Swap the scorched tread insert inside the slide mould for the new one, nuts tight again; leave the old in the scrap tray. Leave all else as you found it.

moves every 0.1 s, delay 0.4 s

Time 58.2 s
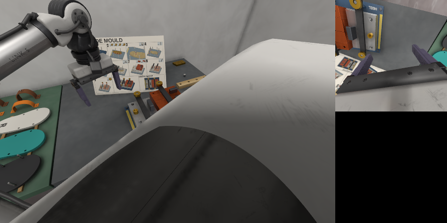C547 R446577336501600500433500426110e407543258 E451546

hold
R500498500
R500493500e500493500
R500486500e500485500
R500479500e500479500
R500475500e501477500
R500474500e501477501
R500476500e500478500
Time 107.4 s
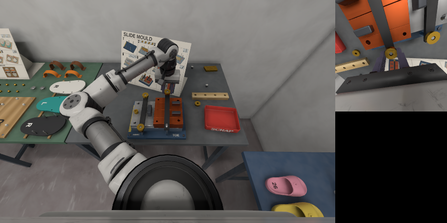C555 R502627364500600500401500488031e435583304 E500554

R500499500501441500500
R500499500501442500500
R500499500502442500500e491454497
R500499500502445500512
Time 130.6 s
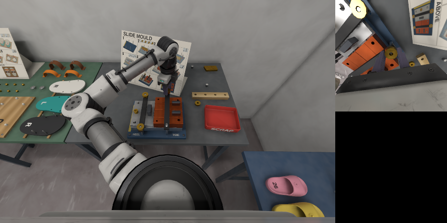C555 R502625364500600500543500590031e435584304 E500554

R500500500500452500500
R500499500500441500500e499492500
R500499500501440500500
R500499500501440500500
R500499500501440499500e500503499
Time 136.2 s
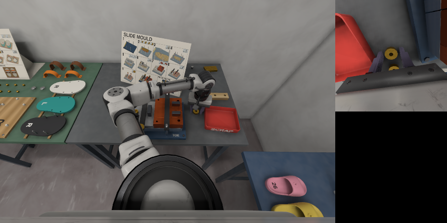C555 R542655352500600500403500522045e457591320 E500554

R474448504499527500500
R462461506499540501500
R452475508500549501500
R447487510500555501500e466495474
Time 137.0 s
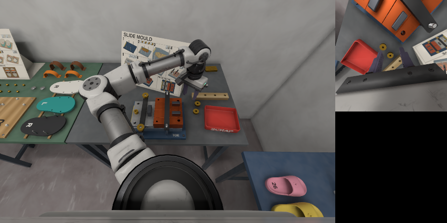C555 R524622355500600501437500578045e442575311 E500554

R446496509500557501500
R449496509500555501500
R453496509499551501500e486498481
R460497507499543501500
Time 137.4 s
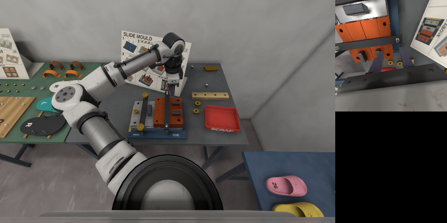C555 R501619359500600500514500599045e431574300 E500554

R467498505500534500500
R478503504500524500500
R487509503500515500500
R495512501
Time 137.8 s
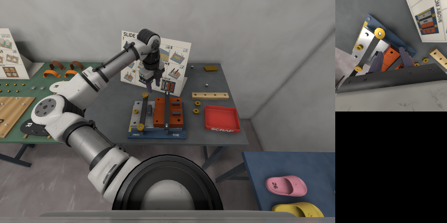C555 R481618364500600500578500563045e425575292 E500554

R498511500
R500507500
R500504500
hold
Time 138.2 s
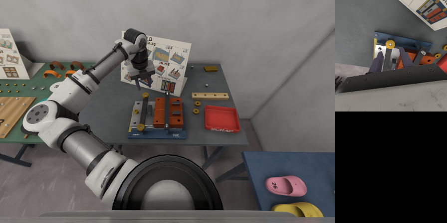C555 R472620365500600500593500536045e423577290 E500554

hold
hold
R500508501
R501517501
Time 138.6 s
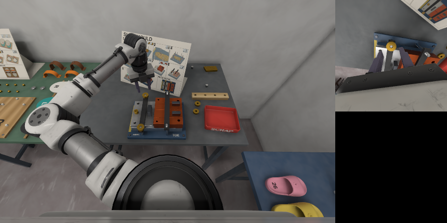C555 R472623365500600500593500536045e423578290 E500554

R501523501e500508499
R500522500
R499517500
R500512500
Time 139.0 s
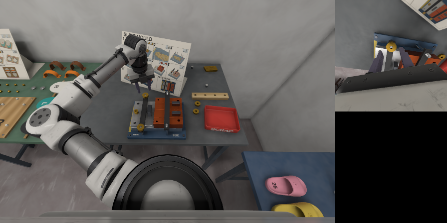C555 R472626365500600500593500536045e423580290 E500554

R500507500
hold
R500500500
R500499500500501501460
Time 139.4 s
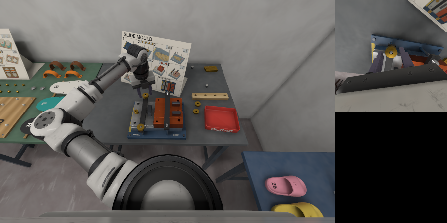C555 R472634365500600500593500536045e423583289 E500554

R500499500500501501460
R500500500500500500460
hold
R500500500500500500468
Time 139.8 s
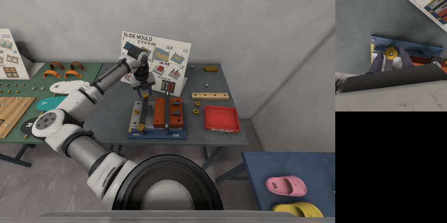C555 R472634365500600500593500536045e423584289 E500554

hold
hold
hold
hold
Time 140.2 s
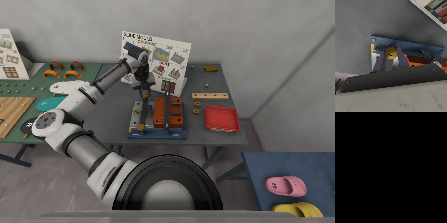C555 R472634365500600500593500536031e423583289 E500554

hold
R500500500500477500500
R500500500501454500500e501503501
R500500500501443500500
R500500500501443500500e500504499
R500500500501442499500
R500500500501442500500e500505499
R500500500502442500500
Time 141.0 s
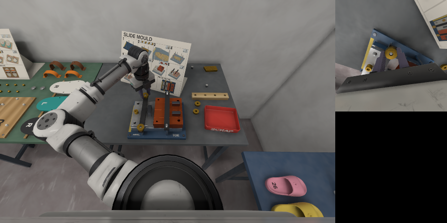C555 R472634365500600500564501577031e424585289 E500554

R500500500502442500500e501506500
R500500500501442500500
R500499500501443500500e501505500
R500499500502443500500e500502499
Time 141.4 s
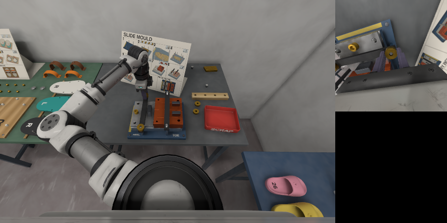C555 R472634365500600499486501599031e424587290 E500554

R500499500502442500500e497490498
R500499500502442500500
R500499500501442500500e500500500
R500499500501442500500
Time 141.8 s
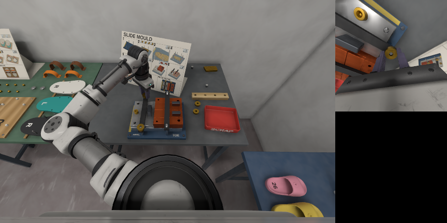C555 R472634365500600499418501557031e425589289 E500554

R500499500501442500500e502504502
R501499500501443500500
R501499500501443500500e498493499
R500499500501442500500e497487499
